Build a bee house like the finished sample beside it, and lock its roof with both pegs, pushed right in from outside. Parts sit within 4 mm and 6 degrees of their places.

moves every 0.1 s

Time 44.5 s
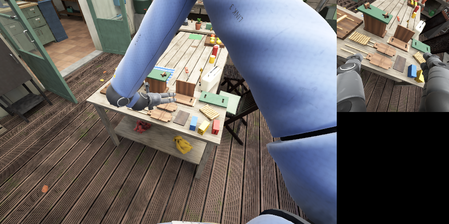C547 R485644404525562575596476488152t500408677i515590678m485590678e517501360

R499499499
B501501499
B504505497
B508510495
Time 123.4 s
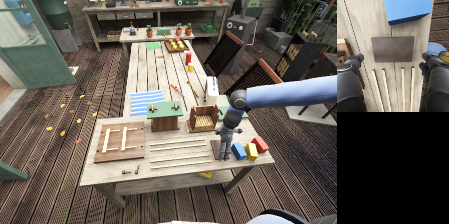C547 R577701361502600501497501400152t500412676i515587678m485586678e661558327

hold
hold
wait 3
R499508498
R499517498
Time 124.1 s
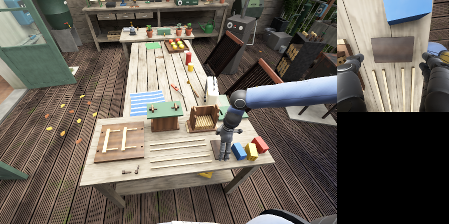C547 R577702361502600500496501400152t500411676i515587678m485586678e661559327

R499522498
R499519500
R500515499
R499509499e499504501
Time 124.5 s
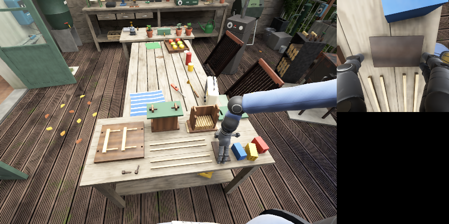C547 R577711361502600500496500400152t500411676i515587678m485587678e659564329

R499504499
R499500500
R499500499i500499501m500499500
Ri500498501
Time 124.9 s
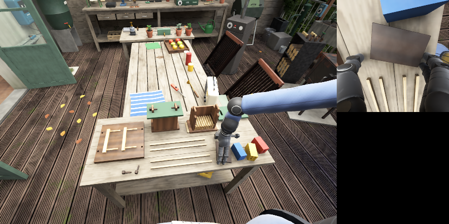C547 R577712361502600500496500400152t500411676i515588677m485587678e659564330

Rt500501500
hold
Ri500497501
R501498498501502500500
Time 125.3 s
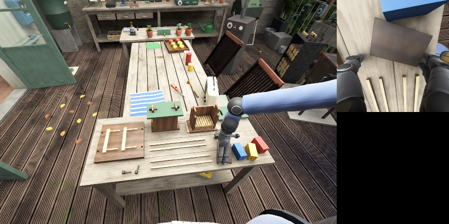C547 R577712361501600500496500400152t500412676i515588678m485587678e659564329

R503495495501506500500t500501501
R507495493501510500500i500497502m500499501
R510497493501514499500i500499500m500499500
R509500494500513499500t500499500i500501500
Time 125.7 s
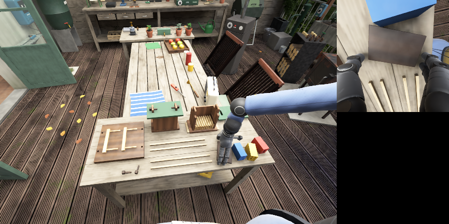C547 R580711359502600500483501401151t500413677i515585679m485586678e662564326

R506502496500510500500t500499500i500501499m500500499
R504502498500506500500m500501500
hold
hold
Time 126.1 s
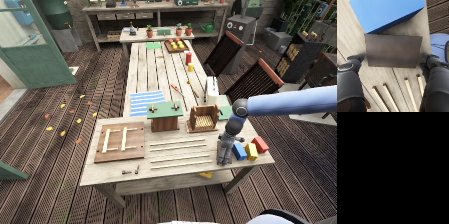C547 R582712358502600500473500404152t500411677i515586678m485587678e663565324

R502498498500503500500
R504497498501507500500
R505499498501509500500t500501499
R504501498500507500500t500501500e502500497
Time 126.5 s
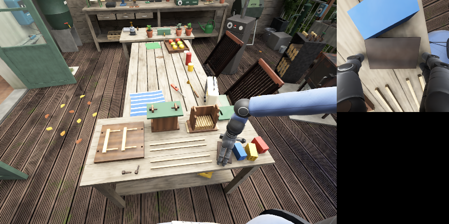C547 R583712358501600500466500406152t500412677i515586678m485587678e664565322

R502501498500504499500
hold
hold
Rm500498500
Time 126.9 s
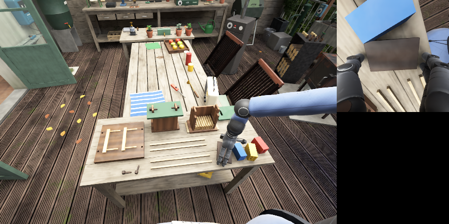C547 R584712357502600499462500407152t500412677i515586678m485587677e664565323

hold
Rm500498501
Ri500501500
R499498499501499500500m500498501
R498497499501498500500
R497499499501497500500m500498501
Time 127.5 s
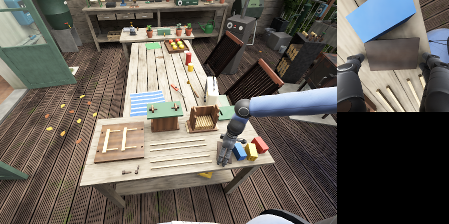C547 R584712357502600500464500407152t500412677i515587678m485586678e664565322

R497501500
R498501500500499500500
Ri500499501
Ri500499500
Ri500498500
hold
Rt500500499m500498500
Rt500504500i500495500m500495500
Rt500505500i500494500
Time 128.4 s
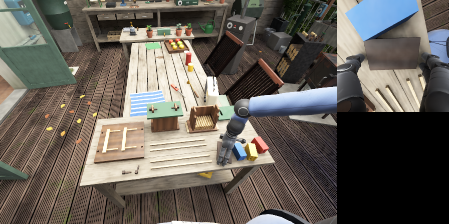C547 R583712358501600499465500406148t500414676i515583678m485585678e664565323

Rt500505500m500494500
R499500499t500505500i500494500m500494500
Ri500493501m500493501
Rt500504501i500493501m500493501
Ri500493501m500492501
Rt500504501i500493501
Rt500504500i500493501m500493501
Rt500504500i500493501m500493501
Rt500499500m500498501
